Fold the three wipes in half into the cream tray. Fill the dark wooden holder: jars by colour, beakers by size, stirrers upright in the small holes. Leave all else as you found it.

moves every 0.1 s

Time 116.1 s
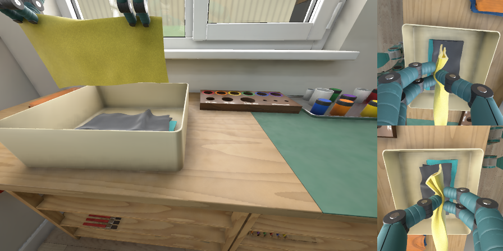C534 R482491319501600500498500400000t500494641i512512646m488511645e545451283 L434491319500600500502500600000t500502641i512486644m488488645e388436260 E500533

hold
hold
hold
hold
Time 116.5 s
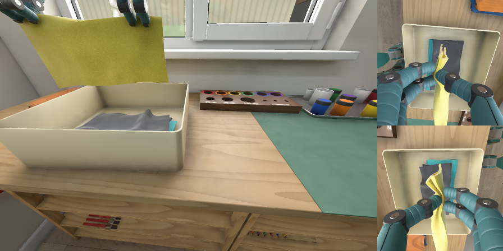C534 R482491319501600500498500400000t500494641i512512646m488511645e545451283 L434491319500600500502500600000t500502641i512486644m488488645e388436260 E500533

hold
hold
hold
hold
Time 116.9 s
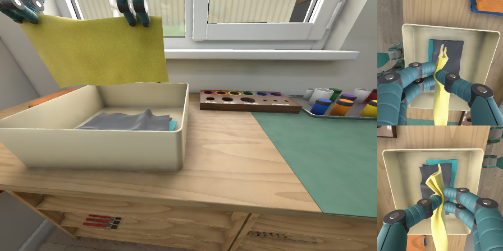C534 R482491318501600500498500400000t500494641i512512646m488511645e545451283 L434491319500600500502500600000t500502641i512486644m488488645e388436260 E500533

hold
hold
hold
R500500502501500500500 L500500502501500500500
